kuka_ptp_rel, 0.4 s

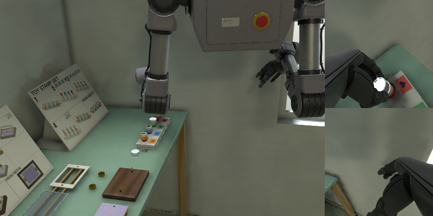R joints -23 0 137 21 -70 24, 361 -178 232, 10 57 -82, 98 -19 -1, 96, tips 15 -12 123, 26 105 124, 5 106 125, -16 106 122, -40 102 103. L joints -6 7 102 17 -60 -16, 441 282 84, 0 0 -100, -97 26 0, 26, tips 15 -26 124, 22 -66 125, 5 -67 125, -12 -42 56, -28 -40 51. Torso joints 570. Base. Camera -1129 215 759, 92 2 -39, 1 -100 -4

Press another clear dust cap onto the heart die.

L: PTP_REL {A1 -0.12, A2 -0.28, A3 -1.06, A4 -0.06, A5 1.11, A6 -0.44}
L: GRIP(10.7)
L: SET_ring({ring_x -0.1, ring_y -0.9, ring_z -0.8})
